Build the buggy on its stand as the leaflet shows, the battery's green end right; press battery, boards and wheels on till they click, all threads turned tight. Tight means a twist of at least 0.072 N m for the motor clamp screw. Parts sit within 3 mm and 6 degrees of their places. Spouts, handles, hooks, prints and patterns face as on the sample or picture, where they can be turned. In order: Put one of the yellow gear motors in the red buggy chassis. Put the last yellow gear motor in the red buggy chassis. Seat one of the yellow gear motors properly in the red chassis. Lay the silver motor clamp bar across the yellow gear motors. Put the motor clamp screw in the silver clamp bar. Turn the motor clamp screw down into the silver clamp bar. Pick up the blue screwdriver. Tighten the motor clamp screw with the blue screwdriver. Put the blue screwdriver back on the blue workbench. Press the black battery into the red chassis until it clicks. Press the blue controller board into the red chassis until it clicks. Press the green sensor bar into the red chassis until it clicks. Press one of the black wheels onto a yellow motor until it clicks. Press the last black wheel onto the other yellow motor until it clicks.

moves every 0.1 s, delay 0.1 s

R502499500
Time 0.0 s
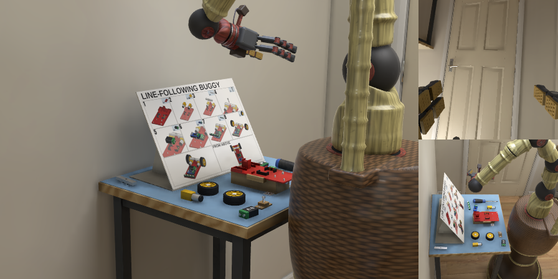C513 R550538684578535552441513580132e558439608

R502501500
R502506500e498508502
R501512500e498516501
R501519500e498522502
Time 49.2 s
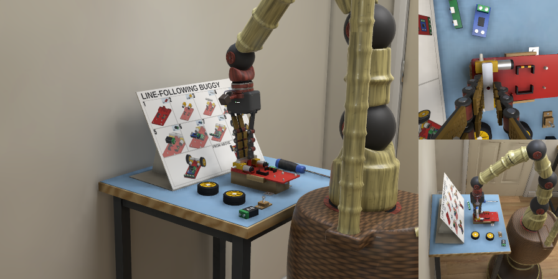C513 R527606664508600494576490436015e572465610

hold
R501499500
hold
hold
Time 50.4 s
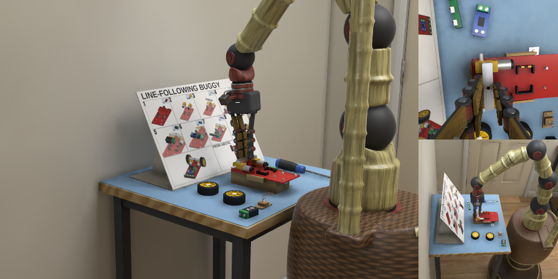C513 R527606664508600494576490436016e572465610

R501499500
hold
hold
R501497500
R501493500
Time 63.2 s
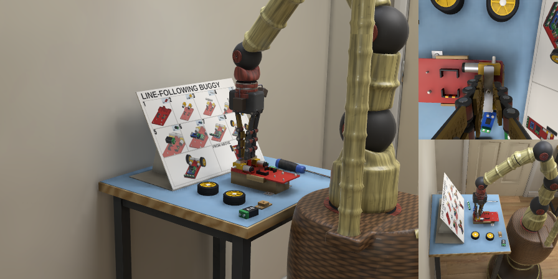C513 R527605662500600500419500559015e578466603

R504498500500440501500
R504498500499444501500
R503499500500465500500
R502499500500487500500
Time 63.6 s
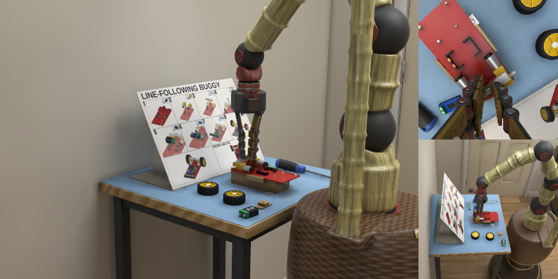C513 R528605662500600500406500465015e579466603

hold
hold
R501499500500501500492
hold
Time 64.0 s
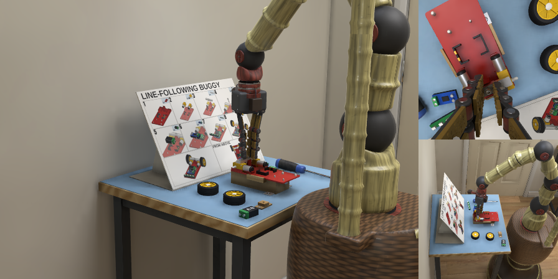C513 R528605662500600500411500454015e579466603

hold
hold
hold
hold
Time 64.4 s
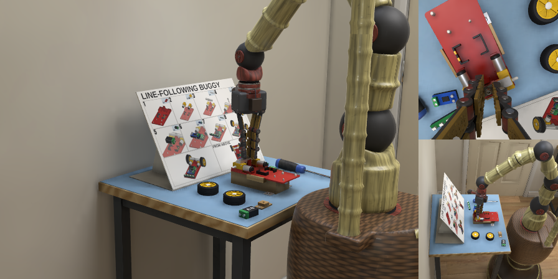C513 R528605662500600500411500455010e578466603

hold
hold
R501498499500504500500
R500498499500524500500
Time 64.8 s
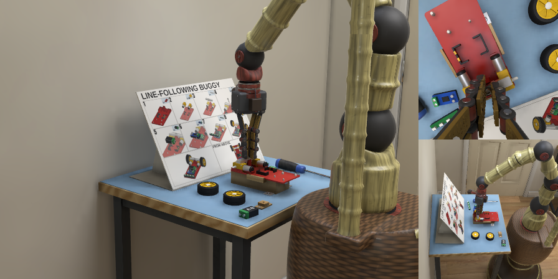C513 R528606662500600500411500455008e578466603

R498498499501547500500
R497498500501558500500
R497498500500560500500
R498498501500560500500
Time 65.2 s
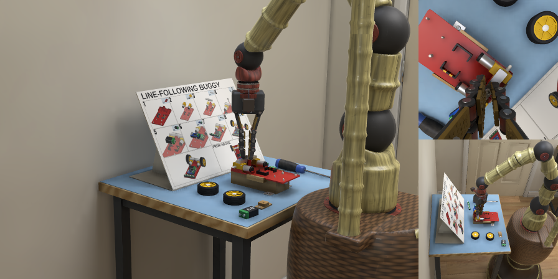C513 R527605662500600500401500511008e578466603

R499498502500560500500
R499498502500560500500
R499498503500560500500
R500498503500560500500
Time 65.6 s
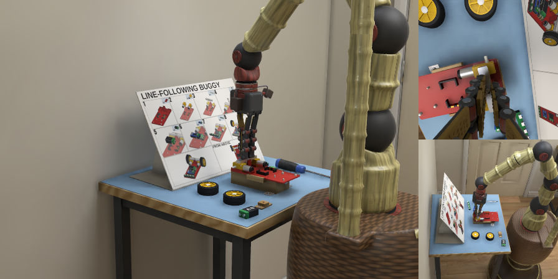C513 R526606662500600500447500585008e577466604

R501498503500560500500
R501498503500560500500
R502498503500560499500
R503498503500560499500
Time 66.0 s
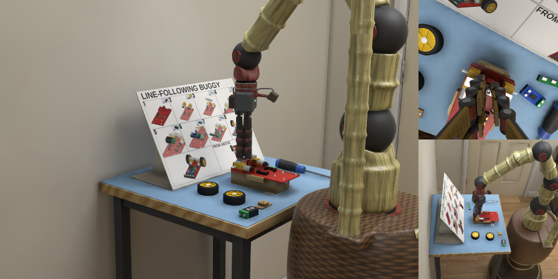C513 R526606664500600500522500597008e577466604

R503499502501560500500
R504499502501560500500
R504498501501560500500e498498502
R504498500500560500500e498498502
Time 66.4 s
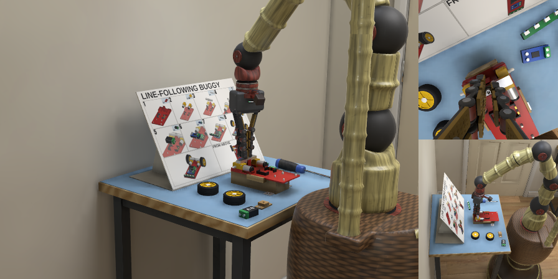C513 R527606665500600500594500533008e577467605

R504498500500560500500e499499501
R504499499500560500500e500501500
R504498498501560500500e500500499
R503498498501560500500
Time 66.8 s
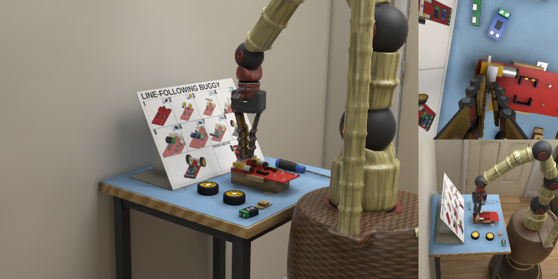C513 R528606665500600500585500447008e578466605

R503499497500560500500
R502499497500560500500
R501498497500560500500
R501498497500560500500
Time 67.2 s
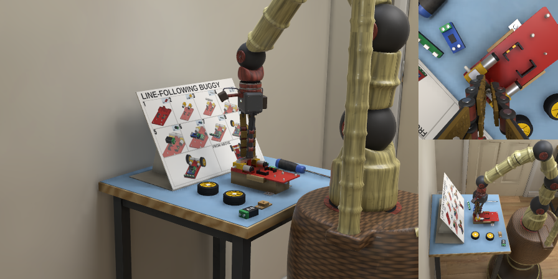C513 R529606663500600500511500401008e578465604

R500498497500556500506
R500499498500535500500
hold
hold
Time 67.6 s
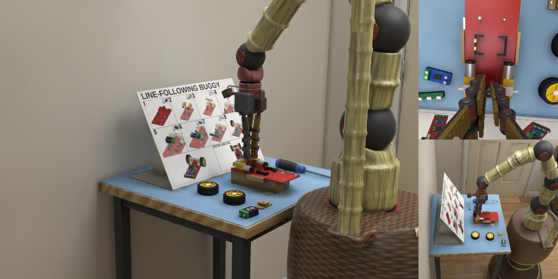C513 R529606662500600500441500420008e578465603

R501498500500500500500
hold
R501499499500496500500
R502499500500475500500
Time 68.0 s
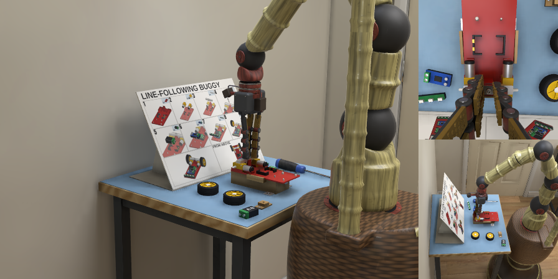C513 R529606663500600500439500420014e578465603

R502498502500453500500
R502498503500442500500
R501499503500440500500
R500499503500440500500
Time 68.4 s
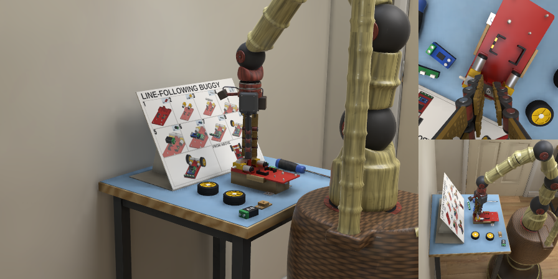C513 R529606663500600500493500400014e578465603

R500498503499440500500
R499498502499440500500
R499499502500440501500
R498499501500440501500
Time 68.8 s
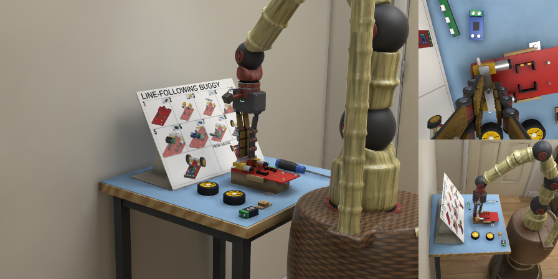C513 R528605665501600500574499433014e578466605

R498498501500440500500
R498498500500440500500
R498499499500440500500
R498499498500440500500
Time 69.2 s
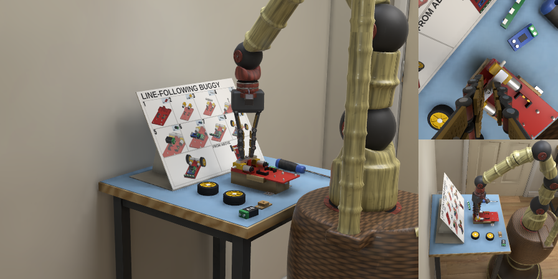C513 R527605665500600500599500516014e577466605

R498498498500440501500
R499498497499440501500
R500499497500440500500
R500499497500440500500
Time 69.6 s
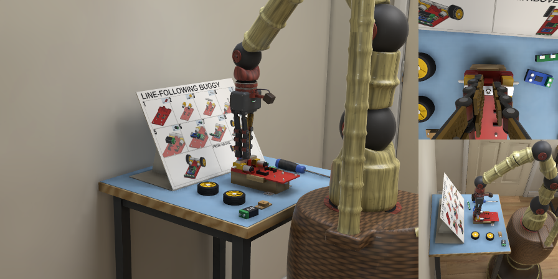C513 R526605664500600500549500587014e577466605

R500499497500441500500
R501498497500441500500
R503498496500440500500
R503498497500440501500
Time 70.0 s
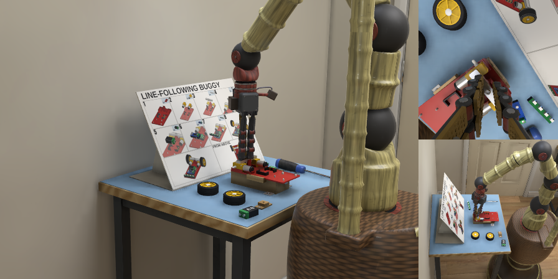C513 R526606663500600500463500593014e577466604

R503499497500440501500
R504499498500440500500
R505499499500440500500
R505499500500440500500
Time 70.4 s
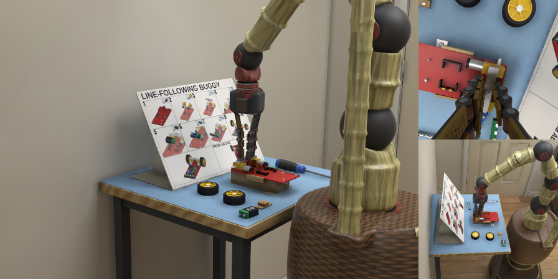C513 R527606662500600500408500540014e578466603

R504499500500444500500
R503498500500465500500
R502498500500487500500
hold
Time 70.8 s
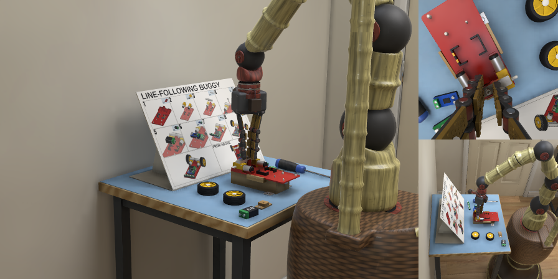C513 R528606662500600500409500459014e579466603

hold
R500499500500501500493
hold
hold
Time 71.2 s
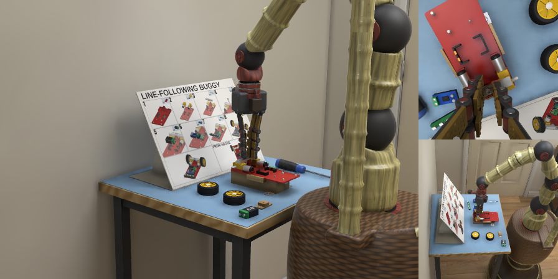C513 R528606662500600500411500455014e578466603

hold
hold
hold
hold
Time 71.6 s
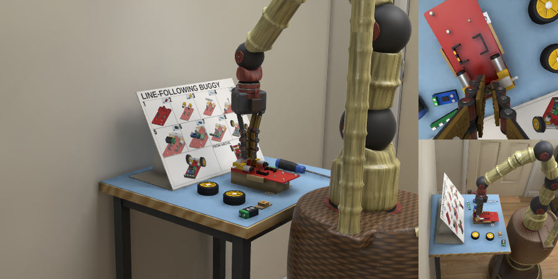C513 R528606662500600500411500455009e578466603

hold
R501499499500504500500
R500499499500525500500
R499499499500547500500
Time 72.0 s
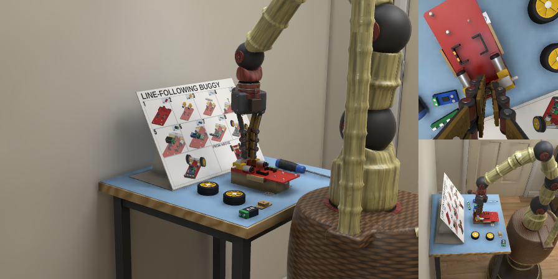C513 R528606662500600500410500457008e578466603

R498499499500557500500
R498499500500559500500
R498499501500560500500
R498499501500560500500
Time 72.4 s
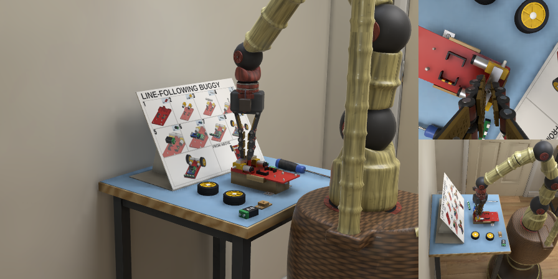C513 R527606662500600500406500533008e578466603

R498499502500560500500
R499499503500560500500
R500499503500560500500
R501499503501560500500
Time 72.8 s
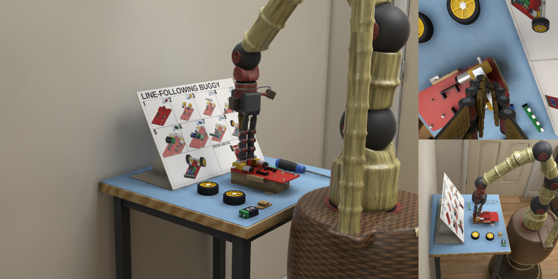C513 R526606663500600500457500590008e577466604

R501499504501560500500
R502499503500560500500
R502499503500560500500
R503499503501560500500
